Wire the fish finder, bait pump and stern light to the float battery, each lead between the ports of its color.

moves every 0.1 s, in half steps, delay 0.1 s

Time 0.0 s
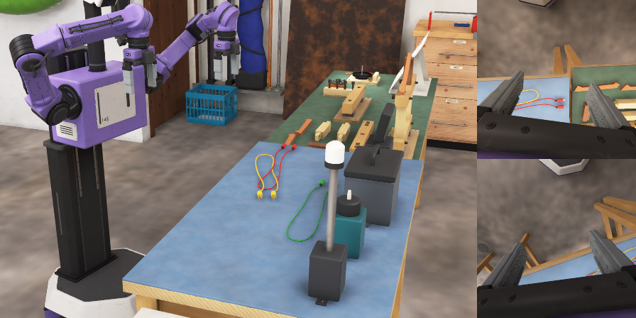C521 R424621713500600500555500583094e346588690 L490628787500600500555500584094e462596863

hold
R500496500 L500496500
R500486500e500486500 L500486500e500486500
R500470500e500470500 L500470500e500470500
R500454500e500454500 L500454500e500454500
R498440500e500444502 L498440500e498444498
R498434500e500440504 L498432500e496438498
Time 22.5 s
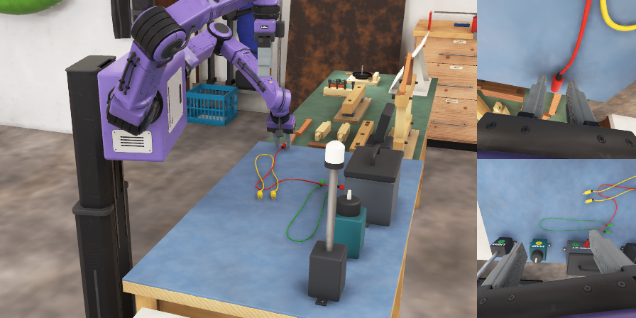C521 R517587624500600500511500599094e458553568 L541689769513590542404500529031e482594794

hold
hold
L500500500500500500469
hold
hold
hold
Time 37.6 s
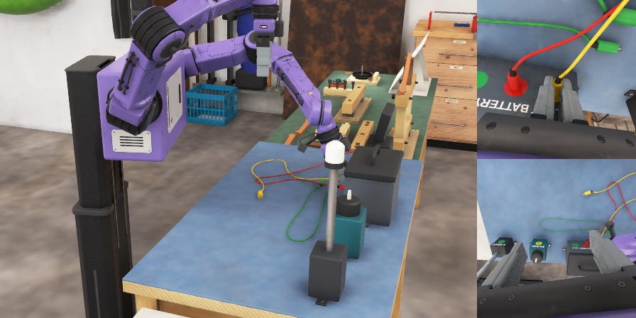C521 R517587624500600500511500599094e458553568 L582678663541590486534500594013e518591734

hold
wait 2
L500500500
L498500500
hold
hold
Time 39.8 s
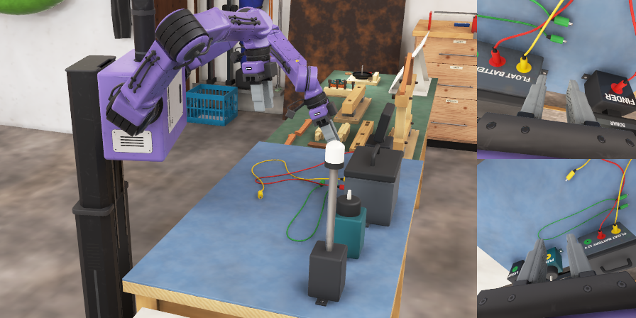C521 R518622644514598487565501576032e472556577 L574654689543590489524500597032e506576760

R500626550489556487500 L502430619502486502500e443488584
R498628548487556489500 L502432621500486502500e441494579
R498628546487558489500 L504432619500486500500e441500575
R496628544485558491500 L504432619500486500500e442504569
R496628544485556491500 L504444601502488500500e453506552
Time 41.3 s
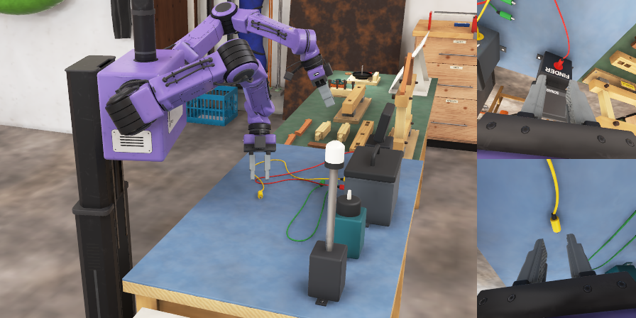C521 R516677663500590456600500500032e499579621 L575635721543590495511500599032e490575780

hold
R500514498
R502540496
R502560494
R502564496
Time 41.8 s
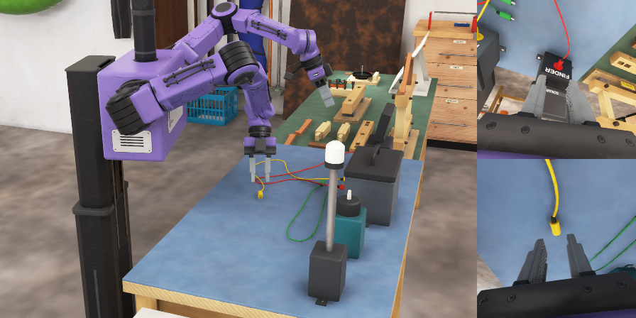C521 R517682663500590456600500500032e500582622 L575635721543590495511500599032e490575780

R502550500
R500534500
hold
hold
R500502500
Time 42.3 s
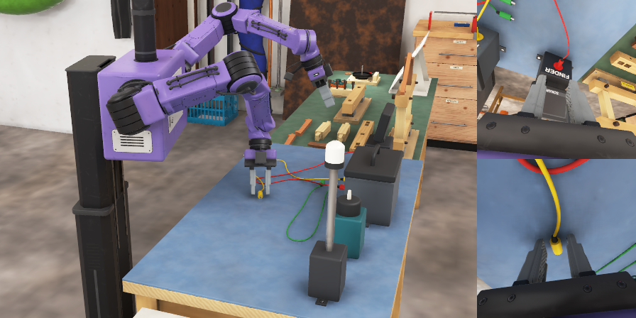C521 R517689663500590456600500500032e502587623 L575635721543590495511500599032e490575780

hold
R500502500500500500468
hold
hold
hold
hold
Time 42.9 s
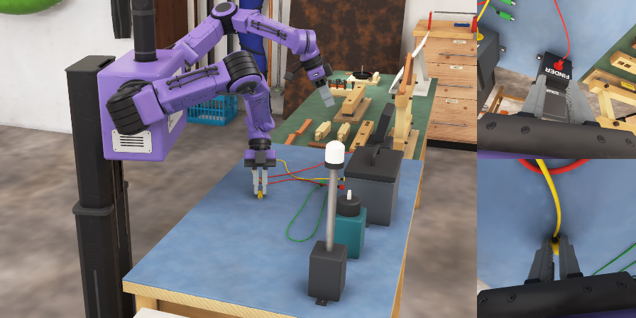C521 R517689663500590456600500500013e502587623 L575635721543590495511500599032e490575780

hold
R502472500
R502444494500496500500
R513426463500480500500
R524430428500462500500e477424438
R537448395498446500500
R544464377498440500500
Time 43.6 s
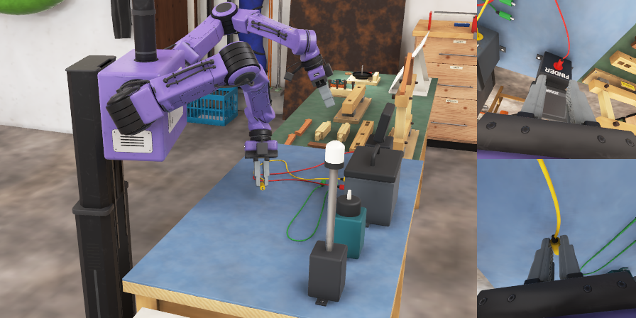C521 R518680659504590457600500509013e500579618 L575636721543590495511501599032e490575780

R547478371498438500500
R549486370500438500500
R549492370498438500500
R549496372498438500500
R549498372498438500500
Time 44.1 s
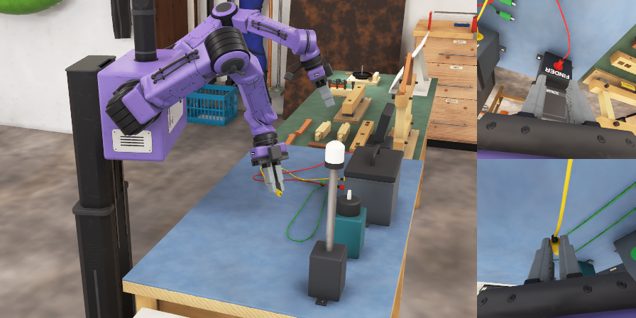C521 R529675630524590463584500554013e491567592 L575636721543590495511501599032e490575780

R551500372500438500500
R553504374500438500500
R557508376500438500500
R562512383498440500500
R567516393498446500500
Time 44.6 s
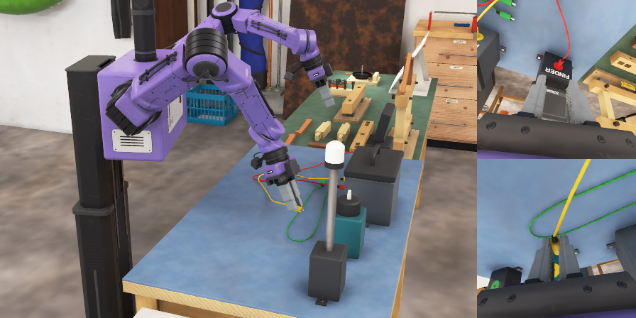C521 R540675604537590478552500585013e479567571 L575635721543590495511501599032e490575780

R551514424498464500500
R530508458
hold
R502500498500498498500
hold
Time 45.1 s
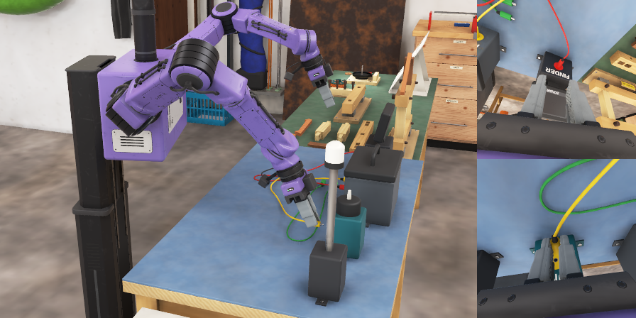C521 R548677592541590485534500594013e477569565 L575635721543590495511500599032e490575780

hold
R498500500500500500500
R502500494
R507498483
R516498475500500502500
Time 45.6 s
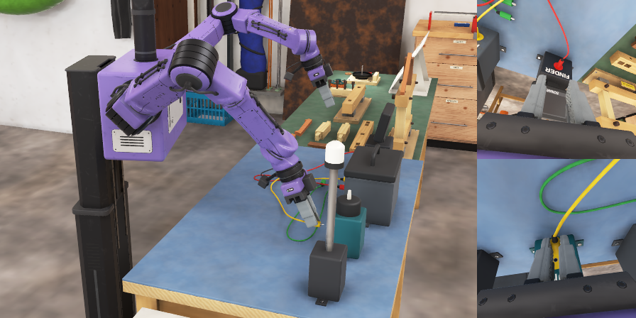C521 R548678592542590485534500594013e477570565 L575635721543590495511500599032e490575780

R524498476
R530498480
R531500487
R531498491
R529500488
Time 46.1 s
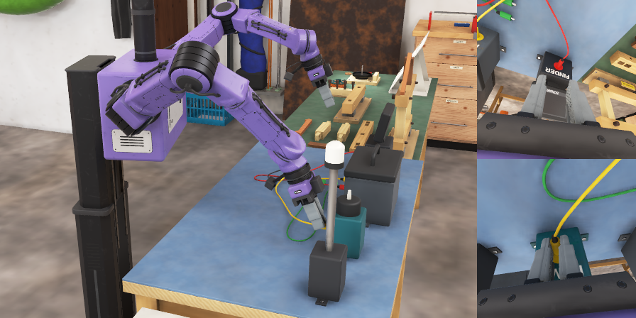C521 R553677588540590485534500594013e478571565 L575635721543590495511500599032e490575780

R529500488
hold
R515500493
R506500497
R500500498
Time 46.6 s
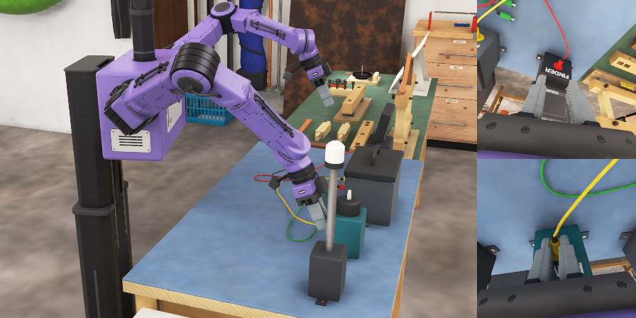C521 R554677588539591486534500594013e478572565 L574635721543590495511501599032e490575780

hold
R500500500
hold
hold
hold
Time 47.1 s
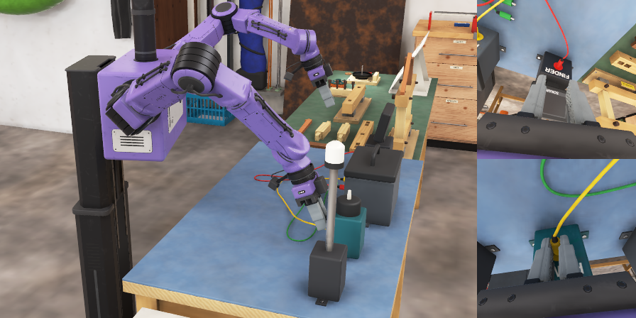C521 R554677588540590485534500594013e478571565 L575635721543590495511500599032e490575780

R498500500
hold
hold
hold
hold
R496500502500500500518
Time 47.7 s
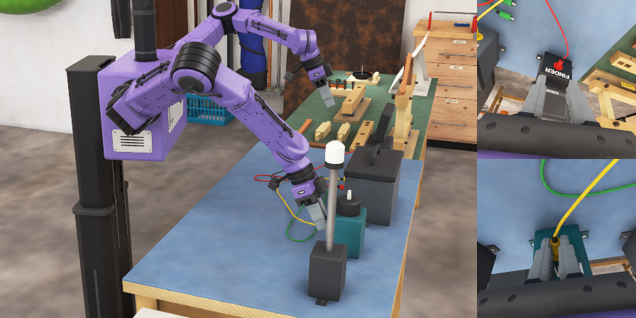C521 R554677588541590485534500594013e478571565 L575636721543590495511500599032e490575780

hold
hold
hold
hold
hold
R498498500
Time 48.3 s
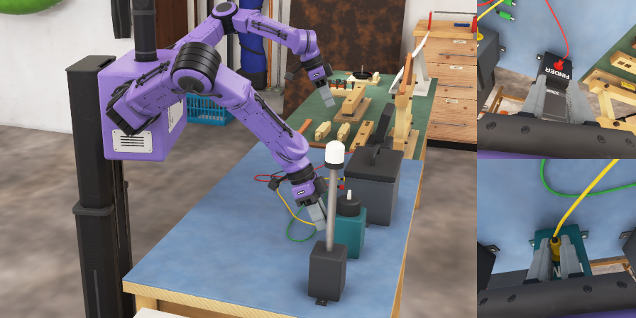C521 R554677588541590485534500594030e478571565 L575636721543590495511500599032e490575780

hold
R498496500
R483474507
R463446513
R440420521
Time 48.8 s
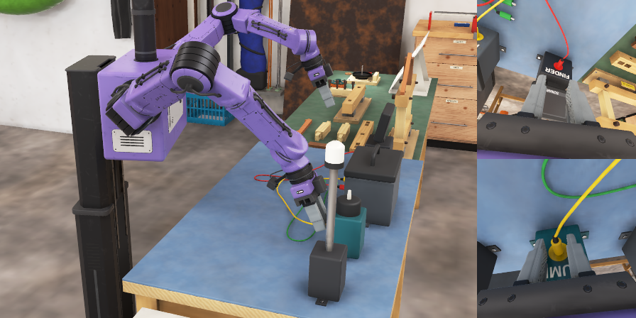C521 R553675588541590485534500594031e475569564 L575636721543590495511500599032e490575780

R425404528
R415398531
R413396531
R413396531
R417402529e399472486
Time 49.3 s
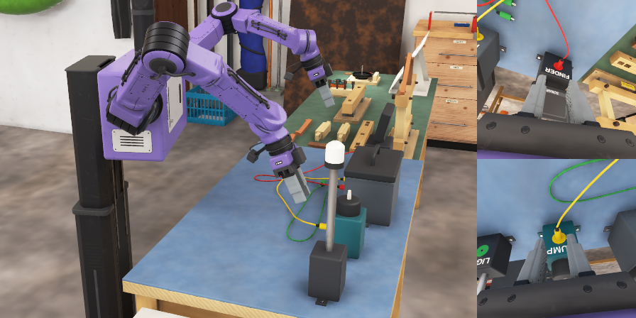C521 R537656594542590485533500594031e456558562 L575635721543590495511501599032e490575780

R440430521e427488486
R465462513
hold
hold
hold
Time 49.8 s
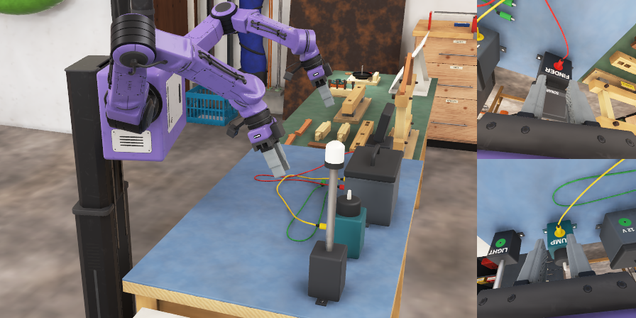C521 R528645597541590485534500594031e447556560 L575635721543590495511500599032e490575780

hold
R502498500
R516494503499498494500
R541486509499494484500
R573472520500488472500
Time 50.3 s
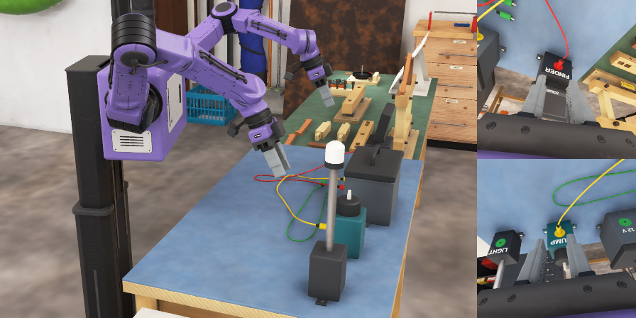C521 R528644597541590485533500594031e447556560 L575635721543590495511500599032e490575780

R605456539501480462500
R629440561504470452500e546498520
R647424593507458442500e558498527
R652412631511444439500e568502532
R640408670515430439500e577510535
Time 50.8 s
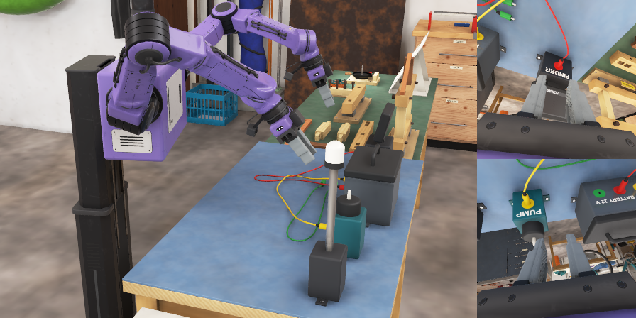C521 R552634608568573497514491599031e457555565 L575635721543590495511500599032e490575780

R617412710519416445500e587520539
R578424739520404454500e593530542
R535444758519394465500e599542544
R490472758512388481500
R454506739502388494500e604568547
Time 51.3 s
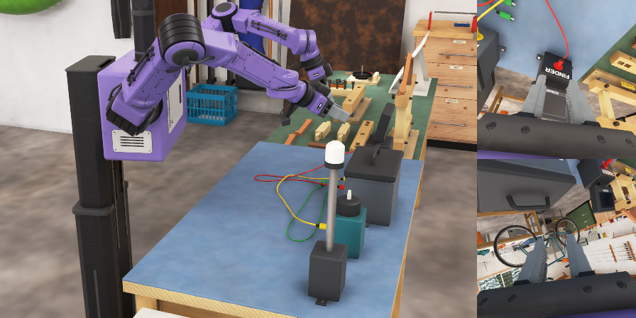C521 R572619647577546544458484589031e472558573 L575635721543590495511500599032e490575780

R428538709490392503500e602580549
R420568666477402510500e596590548
R424590620465416513500e588596554
R441606577455432514500e578598557
R466614541447450512500e566600556
